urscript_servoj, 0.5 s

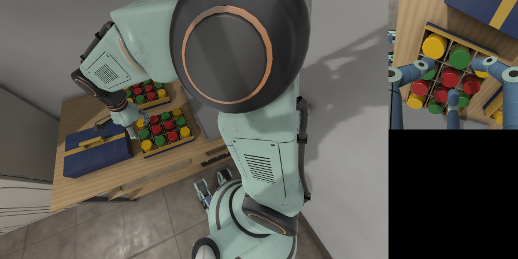R joints -39 18 96 -7 59 50, 371 302 962, -1 -1 -100, 99 -13 -1, 58, tips 0 -37 147, 32 18 147, -32 18 146. Torso joints 203. Base. Camera 37 185 1433, 44 -19 -88, -39 -92 0
servoj([-0.6809, 0.3126, 1.6821, -0.1295, 1.0237, 0.8763])
rq_move(151)
set_thumb([0.000, -0.037, 0.147])
set_index([0.032, 0.018, 0.147])
set_middle([-0.032, 0.018, 0.146])
set_torso([0.203])
set_base([0.000, 0.000, 0.0000])

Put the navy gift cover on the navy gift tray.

servoj([-0.8151, 0.5983, 1.2169, -0.1397, 1.2097, 0.9119])
rq_move(150)
set_index([0.032, 0.018, 0.146])
set_middle([-0.032, 0.019, 0.146])
set_base([0.000, 0.000, 0.0001])
